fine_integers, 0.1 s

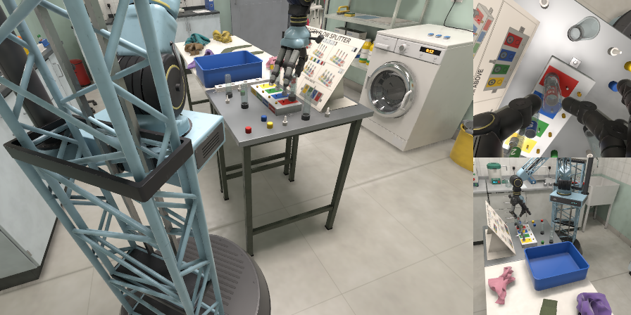R 676 -187 953, 0 0 -100, -94 35 0, 27, tips 0 -27 176, 30 94 177, 0 23 178, -30 102 174. Base. Camera -334 -398 1290, 72 35 -60, 40 -91 -5
67564,-18685,95271,17889,-25823,-64,2689,0,-2669,17592,3034,9445,17651,0,2350,17764,-3034,10153,17428,0,0,0

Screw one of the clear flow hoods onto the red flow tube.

67527,-18696,96131,21936,-22488,-55,2667,0,-2619,17576,3034,9509,17615,0,2336,17721,-3034,10164,17370,1,-2,-3
